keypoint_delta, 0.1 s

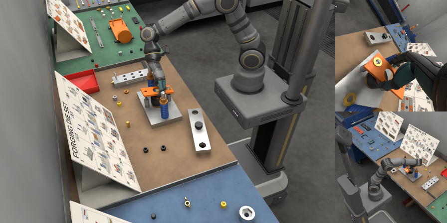R -75 728 901, -13 98 -13, 34 -8 -94, 50, tips 13 7 104, 20 69 106, 6 70 105. Base. Camera 825, -4 69 73, 100 5 0

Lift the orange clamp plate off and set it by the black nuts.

R499496489506496507495508534t502527496i499487499m500489498 B500500500
